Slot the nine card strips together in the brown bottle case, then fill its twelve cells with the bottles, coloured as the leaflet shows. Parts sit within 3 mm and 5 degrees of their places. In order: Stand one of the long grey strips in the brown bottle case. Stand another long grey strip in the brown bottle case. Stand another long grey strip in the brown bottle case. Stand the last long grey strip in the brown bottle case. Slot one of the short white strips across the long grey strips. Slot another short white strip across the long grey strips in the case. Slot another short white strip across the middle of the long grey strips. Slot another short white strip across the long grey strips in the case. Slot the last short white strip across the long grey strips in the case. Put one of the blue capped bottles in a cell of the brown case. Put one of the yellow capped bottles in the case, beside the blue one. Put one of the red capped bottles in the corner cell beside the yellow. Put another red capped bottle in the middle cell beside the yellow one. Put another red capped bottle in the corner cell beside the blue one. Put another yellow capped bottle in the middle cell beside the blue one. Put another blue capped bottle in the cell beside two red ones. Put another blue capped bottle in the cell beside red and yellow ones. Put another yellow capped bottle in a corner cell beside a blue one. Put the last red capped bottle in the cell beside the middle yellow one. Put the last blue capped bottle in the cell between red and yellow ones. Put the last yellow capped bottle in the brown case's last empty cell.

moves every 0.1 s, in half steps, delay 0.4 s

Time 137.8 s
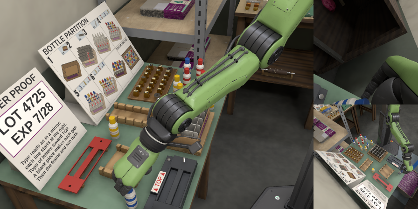C538 R476651366471593523437500422005t515531624i516560625m506544569r490540560e559589420

R505428508500506500500
R514428527500510500500
R524438554500514500500m500501498r500501499
R534458581500518500500
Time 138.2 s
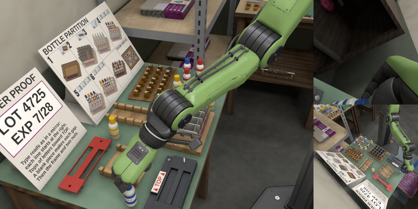C538 R476647366471593524437500423006t515531624i516560625m506544566r490541557e559589421

R541474597500522500500
R546486606500524500500
R546490606500524500500
R546492606500524500500
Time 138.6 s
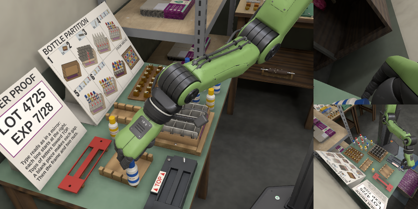C538 R480633373473593526431500428006t515531624i516560625m506545563r490543556e560591428

R546494606500526500500
R546494608500526500500
R544492606500528500500
R545494602500528500500
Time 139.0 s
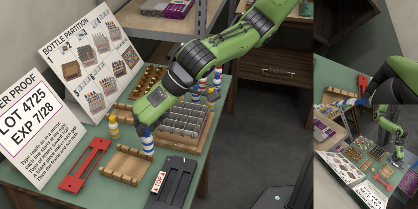C538 R489630395477593529420499440006t515531624i516560625m506545562r490543555e565591450

R543498595502524500500
R536506579502512500500
R526516556502494500500
R516522531500484500500
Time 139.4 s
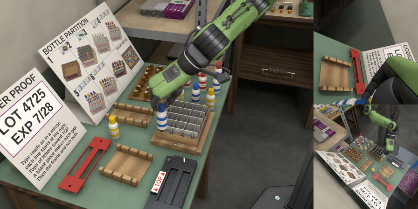C538 R499628417482593532410498456006t515531624i516560625m506545562r490543555e567583473

R509522515500482498500
R504516504500488498500
hold
hold
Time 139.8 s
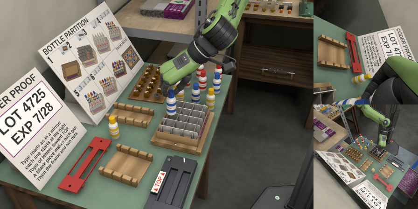C538 R505630432483593534409498460006t515531624i516560625m506545562r490543555e566569490

hold
hold
R500500500500498500500
R500500500500496500500
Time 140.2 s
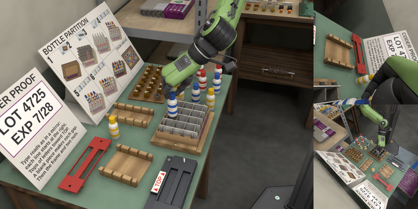C538 R506633433481593532412498453006t515531624i516560625m506545562r490543555e566565493

R500500500500496500500
R500500500500496500500
R500500500500496500500
R500500500500494500500
R502500500500488500500
R502502500500482500500
